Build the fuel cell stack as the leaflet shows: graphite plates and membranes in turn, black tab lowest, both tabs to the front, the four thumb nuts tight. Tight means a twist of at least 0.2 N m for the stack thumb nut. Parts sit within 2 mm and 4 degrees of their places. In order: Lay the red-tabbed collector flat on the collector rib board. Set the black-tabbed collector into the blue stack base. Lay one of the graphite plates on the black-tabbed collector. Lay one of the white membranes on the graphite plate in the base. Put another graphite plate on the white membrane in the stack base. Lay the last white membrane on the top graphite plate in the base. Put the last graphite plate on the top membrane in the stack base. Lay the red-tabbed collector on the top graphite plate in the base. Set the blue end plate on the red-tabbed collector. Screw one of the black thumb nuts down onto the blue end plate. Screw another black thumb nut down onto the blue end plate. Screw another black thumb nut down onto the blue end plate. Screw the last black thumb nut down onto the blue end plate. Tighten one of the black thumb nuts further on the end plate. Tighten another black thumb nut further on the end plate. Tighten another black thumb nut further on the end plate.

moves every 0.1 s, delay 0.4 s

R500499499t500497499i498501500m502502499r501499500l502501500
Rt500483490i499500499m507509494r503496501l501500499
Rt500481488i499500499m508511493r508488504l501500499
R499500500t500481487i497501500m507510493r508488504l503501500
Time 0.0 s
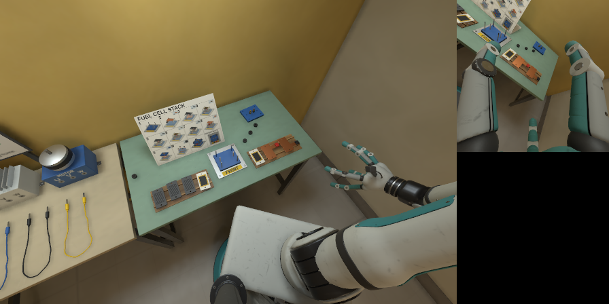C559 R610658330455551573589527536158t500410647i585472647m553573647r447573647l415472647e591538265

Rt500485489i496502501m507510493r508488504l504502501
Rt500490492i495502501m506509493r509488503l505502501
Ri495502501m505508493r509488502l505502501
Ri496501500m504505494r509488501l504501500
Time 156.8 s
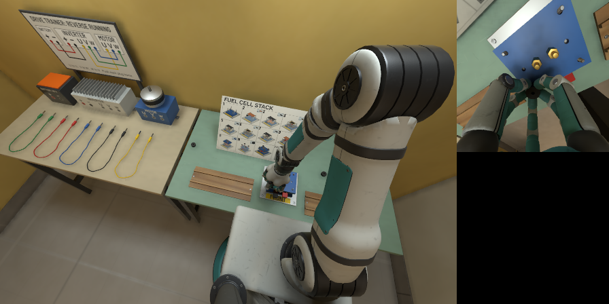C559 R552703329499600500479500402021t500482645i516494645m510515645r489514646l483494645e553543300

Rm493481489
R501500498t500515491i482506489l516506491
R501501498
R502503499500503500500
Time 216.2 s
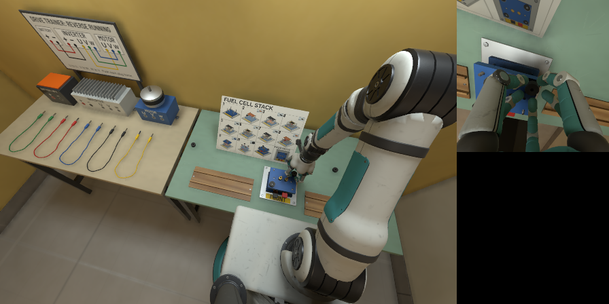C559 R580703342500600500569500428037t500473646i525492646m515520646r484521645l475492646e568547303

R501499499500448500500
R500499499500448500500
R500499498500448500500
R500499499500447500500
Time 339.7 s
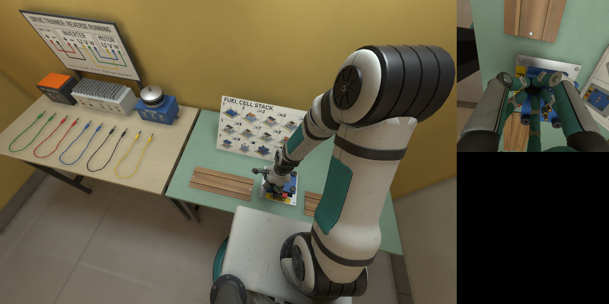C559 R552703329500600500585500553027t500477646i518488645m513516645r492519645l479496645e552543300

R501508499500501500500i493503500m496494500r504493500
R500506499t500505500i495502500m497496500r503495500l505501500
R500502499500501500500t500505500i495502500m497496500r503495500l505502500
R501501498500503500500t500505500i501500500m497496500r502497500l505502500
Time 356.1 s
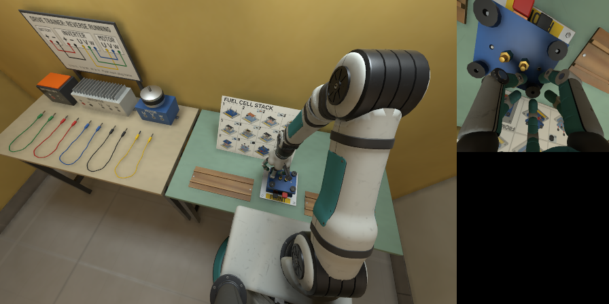C559 R556705347500600500426500567045t500470646i529490647m518524647r483525647l471491647e555548307

Rt500505500i495502500m496496500r503495500l506502500
R500500498500501500500t500508500i492503500m495493500r505493500l509503500
Rt500510500i490503500m494491500r506491500l510503500
Rt500505500i495502500m497495500r503495500l506502500
R501499499t500505500i494502499m496495499r503495499l506502499
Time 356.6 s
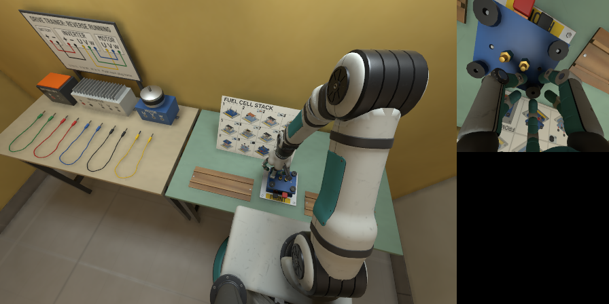C559 R556705348500600500426500567044t500470646i528490647m518524647r483524647l471491647e555549307

R501499499500501500500t500503498i495502497m496495497r504495497l506502497
Rt500510494i485505491m490487491r510486490l515505491
R501500499500503500500t500515491i480507487m487482486r514481486l521507486
R501500499500507501500t500513493i482506489m488483488r512482487l520506488
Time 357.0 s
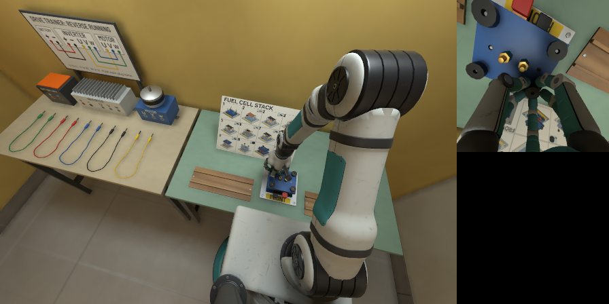C559 R556705347500600500426500568025t500480647i520493647m512517647r488517647l480494647e555549307

R501500499501523501500t500513492i481507488m488483487r512481487l520506487
R501500498500536500500t500514492
R501500498500527500500i480510487m485483486r510479486l522505486
R500500498500511500500t500516491i478514484m481483484r510475483l525502484
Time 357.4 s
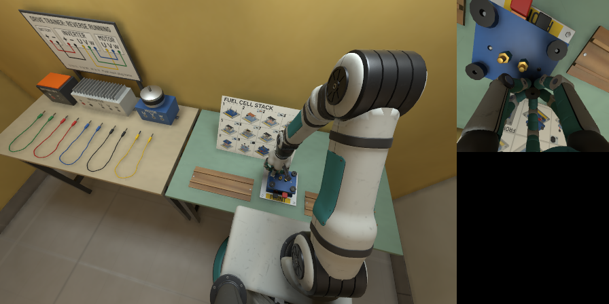C559 R556705347500600500428500569021t500482645i517494645m511515646r490516646l483495646e555549307

Rt500518489i476516481m478482481r510472480l528500482
Rt500519488i475518480m476482480r511471479l529499481
R500500498500502500500i476518480r510470479
R500500498500512500500i476519480m476482480l530498481
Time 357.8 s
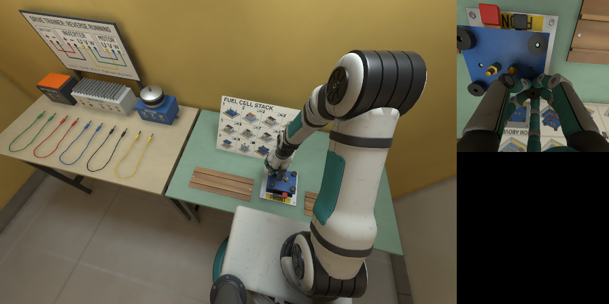C559 R556706348500600500458500591020t500483645i515490645m514511645r493517646l483499645e555549308

R500500498500520500500
R500500498500516500500i477521480m474483480r510470479l530495480
Ri478523480m473485480r508470479l531492481
Ri479525480m472486480r507469479l531490481
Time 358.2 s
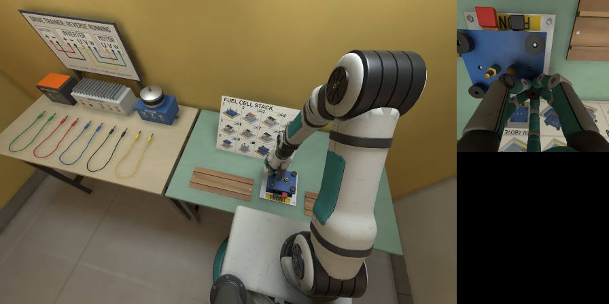C559 R556706347500600500461500592020t500483645i515490645m514511645r493517645l483499645e555549308

hold
R500499498t500514492i481520485m478486485r508476484l526494485
R500498498t500505497i493506496m493496496r502491496l509499496
R500496498t500499500i500499500m500501500r499500500l499500500
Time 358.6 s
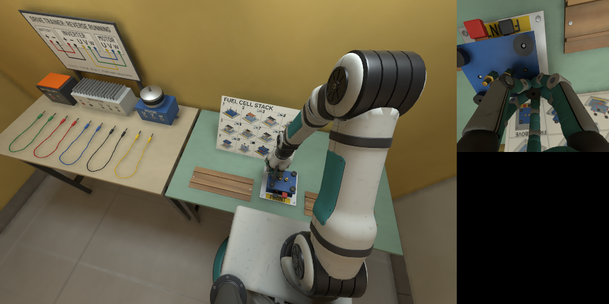C559 R556706347500600500478500598019t500483645i514488644m515510645r494517645l483500645e555549308

Ri501500500m500501500r499500500
R500496499t500499500
R501495499i501501499m500501499r499499499l500498499
R501494499t500498499i503500499m501502499r498501499l499498499
R501489499t500492500i509500500m503509500r494505499l493494500
R500484499500499500500t500490501i513501501m502512501r491507500l490492501
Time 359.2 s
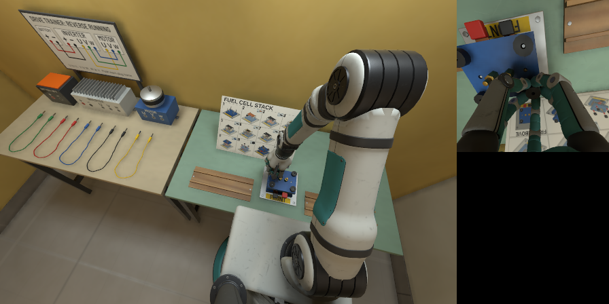C559 R556705347500600500479500598024t500481645i515487645m517511645r493519646l480501645e555549307

R500482499500492500500i510502502m501510502r492505501l492492502
R501483499500484500500l496495501
R503488497500476500500t500499501i502502501m500503501r498500501
R505494493500471500500r499500501
